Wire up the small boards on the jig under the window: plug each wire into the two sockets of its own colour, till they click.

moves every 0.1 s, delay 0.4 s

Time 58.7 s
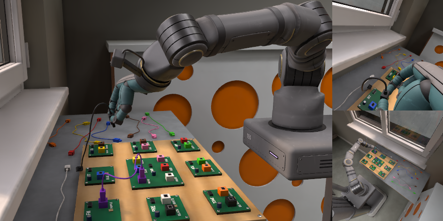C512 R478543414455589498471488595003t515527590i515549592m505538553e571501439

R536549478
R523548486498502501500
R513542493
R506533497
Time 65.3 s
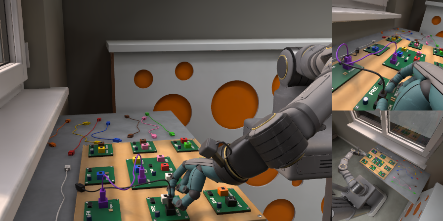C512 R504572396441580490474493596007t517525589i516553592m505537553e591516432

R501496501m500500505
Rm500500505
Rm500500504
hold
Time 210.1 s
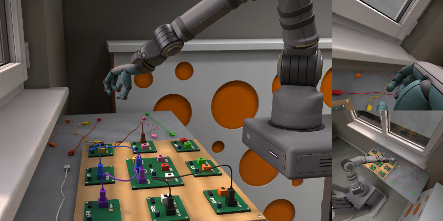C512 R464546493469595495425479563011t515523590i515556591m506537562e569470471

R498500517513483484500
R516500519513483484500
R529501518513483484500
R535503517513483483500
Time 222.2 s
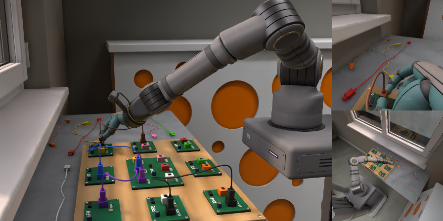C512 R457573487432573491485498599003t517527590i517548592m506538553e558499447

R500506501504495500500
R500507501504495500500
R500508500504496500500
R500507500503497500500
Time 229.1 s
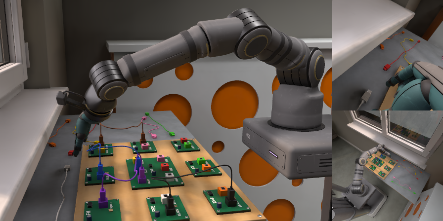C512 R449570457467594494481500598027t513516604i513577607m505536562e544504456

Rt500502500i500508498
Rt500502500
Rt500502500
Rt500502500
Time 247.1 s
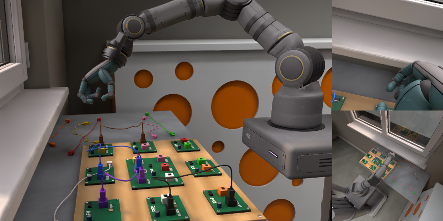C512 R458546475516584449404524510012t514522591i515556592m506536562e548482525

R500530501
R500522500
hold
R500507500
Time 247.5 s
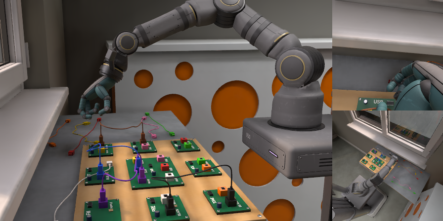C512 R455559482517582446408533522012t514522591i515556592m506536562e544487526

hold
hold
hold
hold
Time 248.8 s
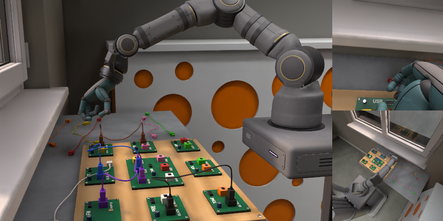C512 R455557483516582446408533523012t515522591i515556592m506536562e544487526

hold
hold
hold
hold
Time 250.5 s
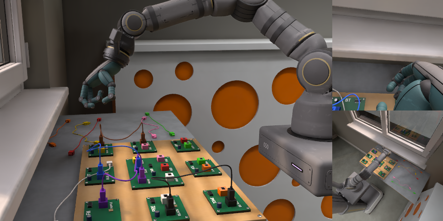C512 R463545457516582446408533523012t515522591i515556592m506536562e554483502

B492575501
B492573500
B493569500
B494564500
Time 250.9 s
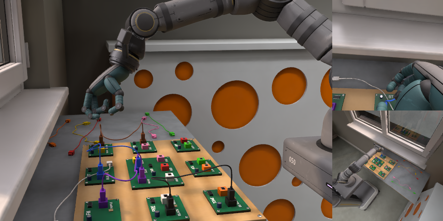C512 R471545429516582446408533523012t515522591i515556592m506536562e562483475

B494558500
B495550500
B495542500
B496533501
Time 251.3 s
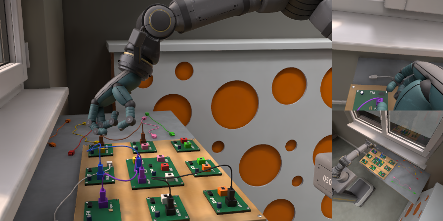C512 R479545401516583446408533523012t515522591i515556592m506536562e570483447

B497523500
B499513500
hold
hold
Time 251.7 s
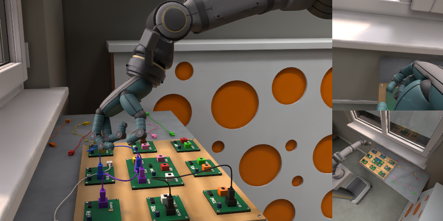C512 R485545382516583446408533523012t515522591i515556592m506536562e576483427

hold
hold
hold
R498500508
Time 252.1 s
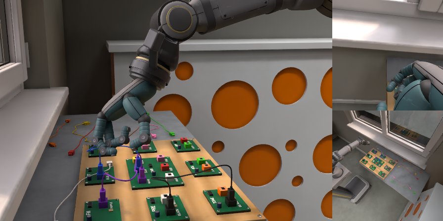C512 R486545378516582446408533523012t515522591i515556592m506536562e578483420

R496500518501499500500
R492499532505497501500
R490499542509495503500
R488499548514492505500
R488498549518489506500
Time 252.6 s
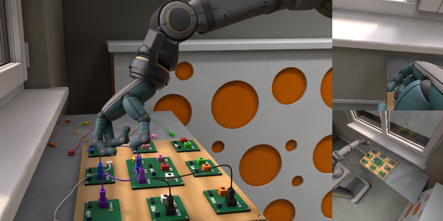C512 R486545378516582446408533523012t515522591i515556592m506536562e578484421

R488499548521487506500
R489499547522486506500
R489499547522486507500
R489499548522487507500
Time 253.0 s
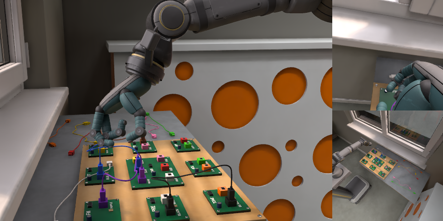C512 R484545389516586452407529521012t515522591i515556592m506536562e577485423

R489499548522487507500e499505505
R489499548523487507500e499506506
R489499548523487507500
R489499547523486507500
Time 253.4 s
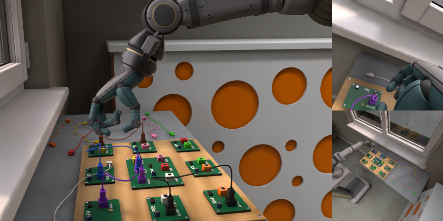C512 R480545404516595474403519513012t515522591i515556592m506536562e576487423

R489499547522486507500
R489500547522486507500
R489501548522487507500
R490501547522487507500
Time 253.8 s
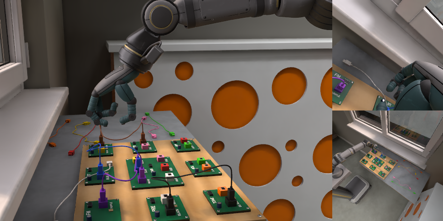C512 R477545419510599498401510503012t515522591i515556592m506536562e576488425

R490504547522487507500
R491509544523487507500
R493521535523486507500
R495535524522487507500
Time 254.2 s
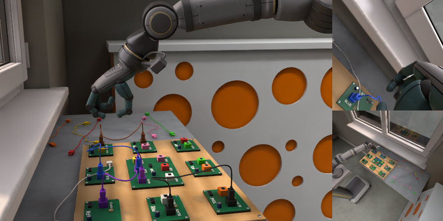C512 R473545434501598522401504490012t515522591i515556592m506536562e576490427

R498547512519488506500e496502497
R499554504515491505500e490504491
R501551500509494503500e488506489
R501544499e487507488
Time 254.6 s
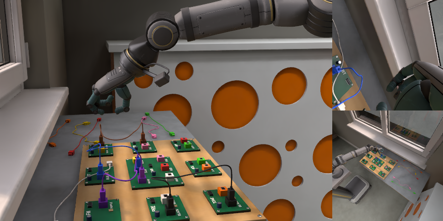C512 R470547448490590543403501477012t515522591i515556592m506536562e576492429

R501533499
R501524499
R500515500
hold
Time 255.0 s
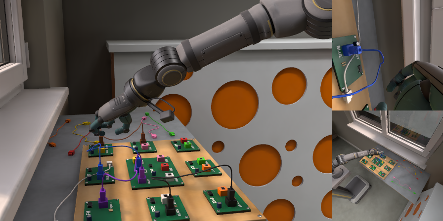C512 R469561452480580557406500467012t515522591i515556592m506536562e574493427

R500503500
hold
hold
hold
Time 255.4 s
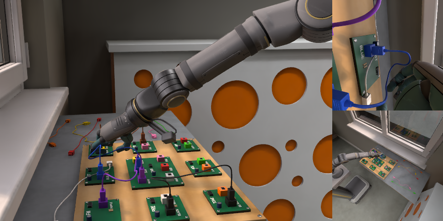C512 R469570452479579558406500466012t515522591i515556592m506536562e571495424

R499503502498503499500
R497507504496506498500
R495512506493510497500
R495514508492512497500
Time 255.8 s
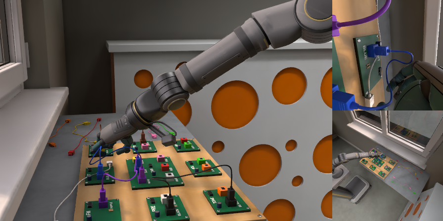C512 R469571452479579558406500466012t515522591i515556592m506536562e571495424

R496515508493510497500
R497514507496507498500
R498513506498504499500
R499511504
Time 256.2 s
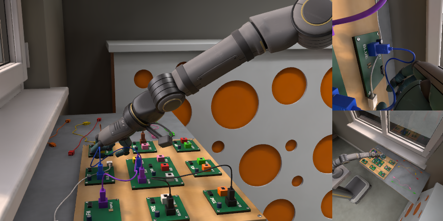C512 R468573453484582556404501472012t515522591i515556592m506536562e570498425

R499507503
hold
hold
hold
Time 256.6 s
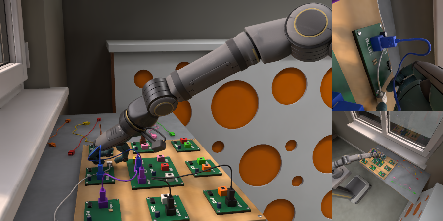C512 R467578455490585553402501479012t515522591i515556592m506536562e568503427

Rt500503500i500497500
Rt500505500i500495500
Ri500495500
Ri501495500
Rt500502500i501495500
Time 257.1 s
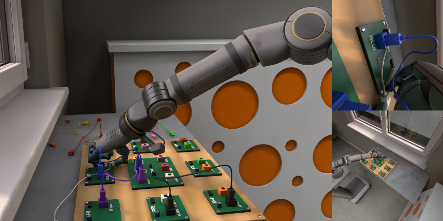C512 R467579455490585552402501479011t515522591i515556592m506536562e567505427

Ri501495500
Rt500500499i500498499
Rt501505497i501494497m500500498
Rt501509495i502490494m500500497
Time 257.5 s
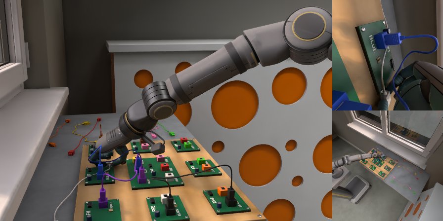C512 R467579455490585552402501479004t515527591i515551592m506536562e567505427

Rt501507497i501493496
Rt500504499i500495498m500500497
hold
R500500500m500500497
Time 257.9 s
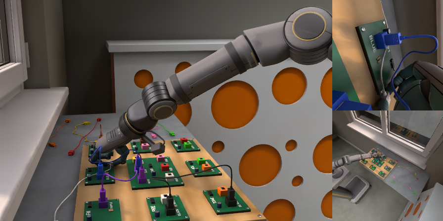C512 R467579455490585552402501479003t515527590i516548592m506536561e567505427

hold
Rm500500497
hold
hold
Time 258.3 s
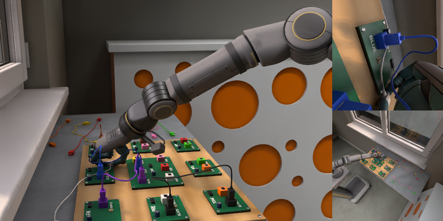C512 R467579455490585552402501479003t515527590i515548592m506536557e567505427

R500496500m500501499
R500492500
R500485500
R500479500
R500478500
R500480500
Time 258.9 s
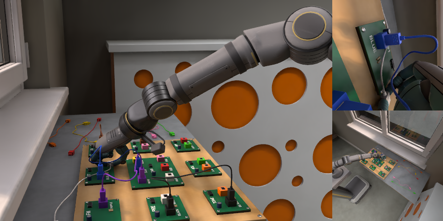C512 R467579455490585552402501479003t515527590i515548592m506536554e567505427

R500487500
hold
hold
R500498500
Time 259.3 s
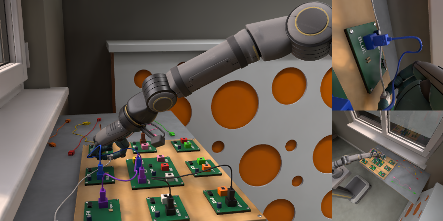C512 R467574455490585553402501479003t515527590i515548592m506537554e569502427

hold
hold
hold
hold
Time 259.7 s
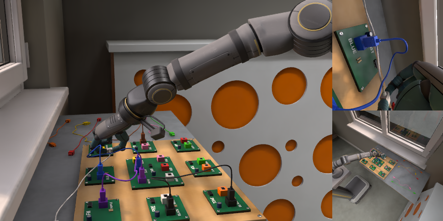C512 R467571455490585552402501479003t515527590i515548592m506537554e569501427

R500492500
R500483500499501500500
R500470501496504503500
R500462501492508506500
R500459501488511509500
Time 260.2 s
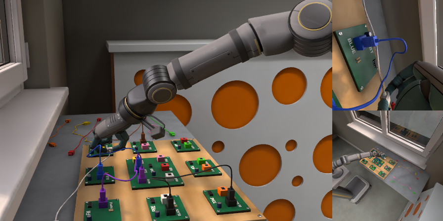C512 R467571455490585552402501479003t515527590i515548592m506537554e569501427

R501461501486514510500
R503464501484515511500e514482502
R507467501484516512500e516479501
R514472500483516512500
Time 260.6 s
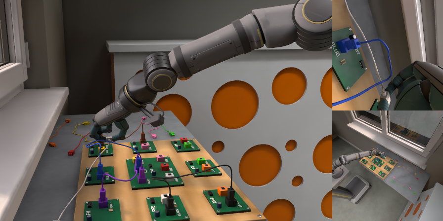C512 R467562455490586549401497484003t515527590i515548592m506537554e571498428

R520478499483516512500
R527486498483516512500
R531493497484517512500
R533498497484517512500
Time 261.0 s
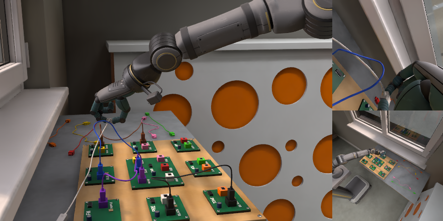C512 R468552455486592537401485501003t514527590i515548592m506537554e575492428

R534500497484517511500
R534501497483516511500
R534500497483516511500
R534499497483516512500
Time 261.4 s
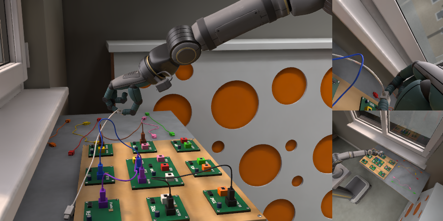C512 R476548454479595524406474520003t514527590i515548592m506537554e582483425

R535497499483517512500
R535496500483518513500
R535497500484518512500
R534499499484517512500
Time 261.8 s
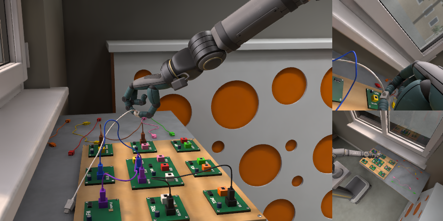C512 R485549452471595511414469540003t514527590i515548592m506537554e584474412

R534500499484517512500
R534501497484517512500
R533502494484517512500
R529503488484516512500
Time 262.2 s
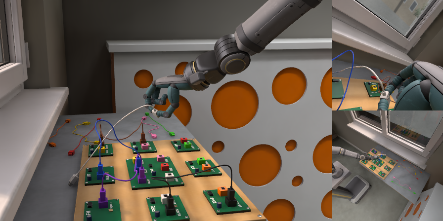C512 R495547452460592501427467560003t514527590i515548592m506537554e586470400

R523505482483516512500
R512507477483516512500
R502509474483516511500
R493511473484516511500
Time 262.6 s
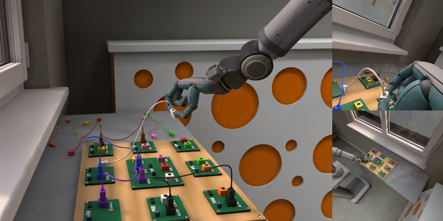C512 R505547450448585494443470577003t514527590i515548592m506537554e592467397

R488512474484517511500
R486516476484517512500
R485520478484516512500
R487530481485514511500
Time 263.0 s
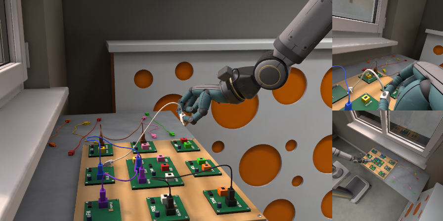C512 R509549443436576489460479589003t514527590i515548592m506537554e595465394

R490538484488512509500
R494542489492508506500
R496539494
R498532498498502501500
